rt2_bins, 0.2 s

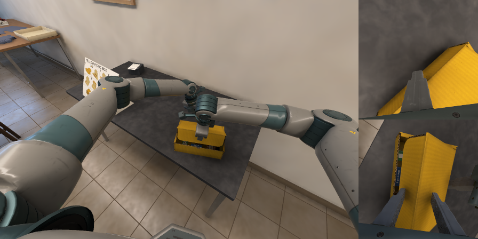R 587 31 154, 34 2 -94, 94 6 34, 57. L 732 48 70, 5 -34 -94, -45 -85 28, 0. Base. Head 15 46. Camera 135 21 706, 67 18 -72, 26 -97 0

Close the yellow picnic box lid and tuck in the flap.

0 122 128 112 128 115 128 143 128 128 128 128 128 128 255 128 128 128 128 128
